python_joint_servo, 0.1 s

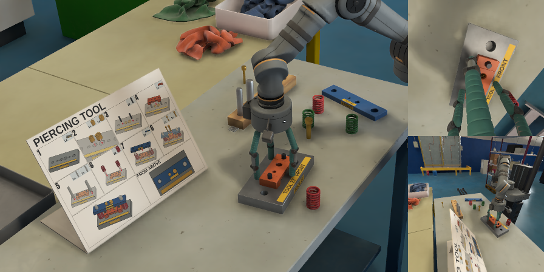R joints 5 -64 42 90 -17 57 66, 435 331 49, 1 -2 -100, -37 -93 2, 87. Torso joints 764. Base. Camera -315 1513 1081, 53 -65 -55, -80 -59 -8
arm.servo_j([0.094, -1.113, 0.725, 1.574, -0.292, 1.004, 1.145])
arm.gripper.move(0.087)
torso.move(0.764)
base.move(0.000, 0.000, 0.000)

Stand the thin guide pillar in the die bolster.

arm.servo_j([0.090, -1.107, 0.716, 1.571, -0.296, 1.018, 1.139])
